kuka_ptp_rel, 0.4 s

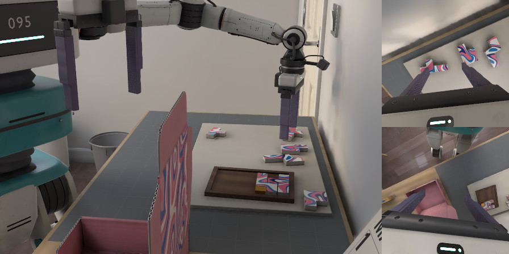R joints 114 11 -86 95 -66 96 -94, 372 12 282, 0 0 -100, 0 100 0, 128. L joints 89 83 -103 62 -83 78 -5, 372 672 45, 0 -1 -100, 30 -95 1, 105. Torso joints 348. Base. Camera 1004 -509 491, -61 72 -32, 77 64 0

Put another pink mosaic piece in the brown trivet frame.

L: PTP_REL {A1 -1.84, A2 -0.16, A3 0.20, A4 -6.89, A5 2.17, A6 -0.76, A7 -8.14}
